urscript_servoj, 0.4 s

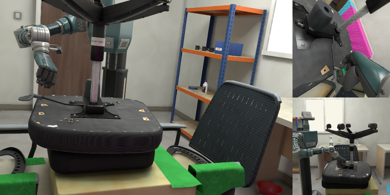R joints 69 21 -73 82 68 -59 -25, 616 71 891, 25 -12 -96, 23 97 -6, 0, tips 18 35 106, 19 55 108, 7 44 66, -10 41 59, -22 41 53. Torso joints 673. Camera 1526 888 1144, -91 -37 -21, -40 91 11
servoj([1.2104, 0.3627, -1.2794, 1.4331, 1.1861, -1.0315, -0.4318])
rq_move(255)
set_thumb([0.018, 0.035, 0.106])
set_index([0.019, 0.055, 0.108])
set_middle([0.007, 0.044, 0.066])
set_ring([-0.010, 0.041, 0.059])
set_little([-0.022, 0.041, 0.053])
set_torso([0.673])

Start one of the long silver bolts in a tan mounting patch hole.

servoj([1.2014, 0.2689, -1.3594, 1.4059, 0.7738, -0.9288, -0.2305])
set_thumb([0.018, 0.038, 0.105])
set_index([0.019, 0.052, 0.107])
set_ring([-0.010, 0.041, 0.060])
set_little([-0.021, 0.040, 0.054])
